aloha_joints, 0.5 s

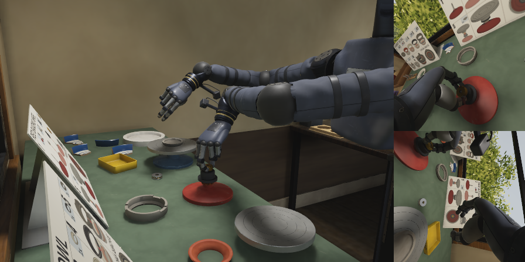R joints 53 68 -47 99 89 -45 -66, 620 -337 209, 65 -14 -75, 28 96 7, 44, tips 15 17 124, 24 76 125, 6 76 125, -10 41 65, -22 39 59. L joints 81 -11 -95 77 53 -109 128, 500 -105 98, 0 0 -100, -73 -68 0, 22, tips 14 -27 124, 23 -64 125, 6 -64 125, -10 -43 56, -22 -42 50. Torso joints 676. Base. Camera 644 800 434, -12 -96 -24, -99 12 0
[1.409, -0.191, -1.656, 1.346, 0.929, -1.905, 2.236, 0.23, 0.014, -0.027, 0.124, 0.023, -0.064, 0.125, 0.006, -0.064, 0.125, -0.010, -0.043, 0.056, -0.022, -0.042, 0.050, 0.930, 1.184, -0.812, 1.726, 1.560, -0.786, -1.150, 0.45, 0.015, 0.017, 0.124, 0.024, 0.076, 0.125, 0.006, 0.076, 0.125, -0.010, 0.041, 0.065, -0.022, 0.039, 0.059, 0.676, 0.000, 0.000, 0.000]

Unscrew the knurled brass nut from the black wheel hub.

[1.435, -0.117, -1.686, 1.478, 0.883, -1.789, 2.064, 0.31, 0.014, -0.022, 0.124, 0.024, -0.069, 0.126, 0.006, -0.069, 0.126, -0.010, -0.043, 0.056, -0.021, -0.042, 0.050, 0.930, 1.184, -0.812, 1.727, 1.559, -0.786, -1.149, 0.45, 0.015, 0.018, 0.124, 0.024, 0.077, 0.125, 0.006, 0.076, 0.125, -0.010, 0.041, 0.065, -0.021, 0.039, 0.059, 0.676, 0.000, 0.000, 0.000]
